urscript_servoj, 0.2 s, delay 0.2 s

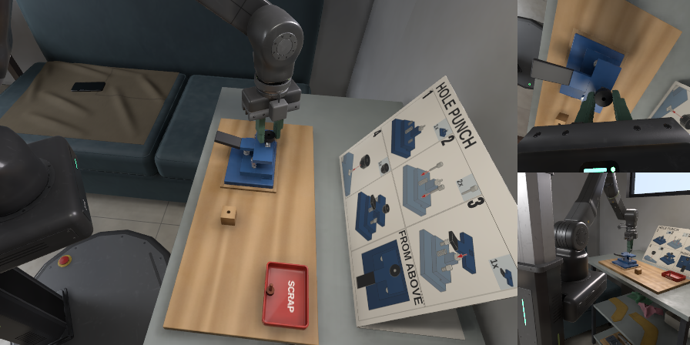R joints 6 47 82 0 51 -90, 582 -124 887, 1 0 -100, 99 -12 0, 29. Torso joints 464. Camera 312 -538 1346, 33 55 -77, 87 -48 3
servoj([0.1131, 0.8186, 1.4257, 0.0045, 0.8908, -1.5645])
rq_move(189)
set_torso([0.464])

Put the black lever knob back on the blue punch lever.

servoj([0.1140, 0.8346, 1.4293, 0.0046, 0.8713, -1.5654])
rq_move(215)
